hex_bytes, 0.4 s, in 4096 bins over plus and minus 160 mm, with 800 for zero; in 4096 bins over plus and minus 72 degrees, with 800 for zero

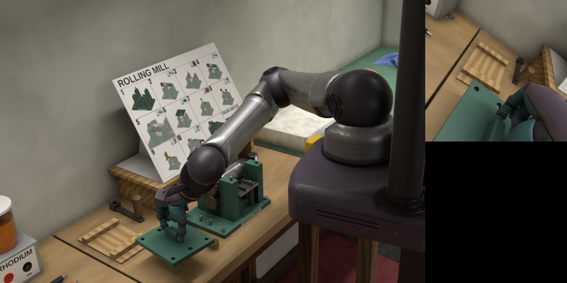R -135 710 1044, 0 100 0, -70 0 72, 18, tips 15 24 124, 15 68 125, 6 45 62, -10 42 56, -22 42 51. Camera 798, -3 42 91, 100 6 0

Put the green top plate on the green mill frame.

4EA7EA54D8087FCA8BF8F800800800800800800800800800800800800800800800
